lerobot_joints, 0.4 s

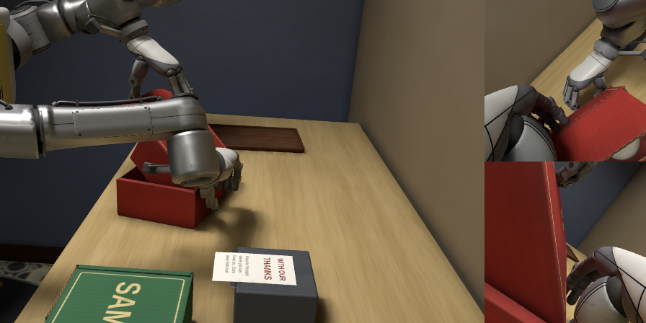R joints 75 42 -64 68 138 -57 -68, 730 -50 44, 0 43 -90, 0 90 43, 37, tips 14 24 134, 25 77 135, 7 78 135, -11 78 131. L joints 106 44 -82 123 74 -85 103, 576 -11 188, -5 1 -100, -100 -2 5, 80, tips 11 -3 134, 25 -98 135, 6 -99 135, -11 -99 131. Torso joints 549. Base. Camera 1029 -963 473, -25 90 -35, 96 29 6
{"right_j1.pos": 74.8, "right_j2.pos": 42.3, "right_j3.pos": -64.0, "right_j4.pos": 67.9, "right_j5.pos": 138.3, "right_j6.pos": -56.9, "right_j7.pos": -68.2, "right_grip.pos": 36, "right_thumb_x.pos": 14.2, "right_thumb_y.pos": 23.8, "right_thumb_z.pos": 133.8, "right_index_x.pos": 24.9, "right_index_y.pos": 77.3, "right_index_z.pos": 135.2, "right_middle_x.pos": 6.7, "right_middle_y.pos": 77.5, "right_middle_z.pos": 135.1, "right_ring_x.pos": -11.3, "right_ring_y.pos": 78.3, "right_ring_z.pos": 131.0, "left_j1.pos": 105.8, "left_j2.pos": 44.5, "left_j3.pos": -81.8, "left_j4.pos": 122.6, "left_j5.pos": 74.2, "left_j6.pos": -85.3, "left_j7.pos": 103.4, "left_grip.pos": 77, "left_thumb_x.pos": 10.7, "left_thumb_y.pos": -2.8, "left_thumb_z.pos": 134.3, "left_index_x.pos": 24.8, "left_index_y.pos": -98.5, "left_index_z.pos": 135.3, "left_middle_x.pos": 6.2, "left_middle_y.pos": -98.7, "left_middle_z.pos": 135.2, "left_ring_x.pos": -11.5, "left_ring_y.pos": -98.9, "left_ring_z.pos": 131.3, "t1.pos": 549.4, "forward.pos": 0.0, "left.pos": 0.0, "turn_left.pos": 0.0}

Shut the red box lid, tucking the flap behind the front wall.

{"right_j1.pos": 74.9, "right_j2.pos": 42.3, "right_j3.pos": -64.0, "right_j4.pos": 67.8, "right_j5.pos": 138.3, "right_j6.pos": -57.0, "right_j7.pos": -68.2, "right_grip.pos": 36, "right_thumb_x.pos": 14.5, "right_thumb_y.pos": 23.6, "right_thumb_z.pos": 133.8, "right_index_x.pos": 24.9, "right_index_y.pos": 77.2, "right_index_z.pos": 135.2, "right_middle_x.pos": 6.7, "right_middle_y.pos": 77.7, "right_middle_z.pos": 135.2, "right_ring_x.pos": -11.3, "right_ring_y.pos": 78.2, "right_ring_z.pos": 131.0, "left_j1.pos": 104.1, "left_j2.pos": 42.8, "left_j3.pos": -90.8, "left_j4.pos": 131.8, "left_j5.pos": 49.5, "left_j6.pos": -90.6, "left_j7.pos": 117.3, "left_grip.pos": 68, "left_thumb_x.pos": 10.7, "left_thumb_y.pos": -8.8, "left_thumb_z.pos": 134.3, "left_index_x.pos": 24.8, "left_index_y.pos": -93.6, "left_index_z.pos": 135.3, "left_middle_x.pos": 6.4, "left_middle_y.pos": -96.8, "left_middle_z.pos": 135.2, "left_ring_x.pos": -11.5, "left_ring_y.pos": -92.8, "left_ring_z.pos": 131.3, "t1.pos": 548.1, "forward.pos": 0.0, "left.pos": -0.1, "turn_left.pos": 0.0}
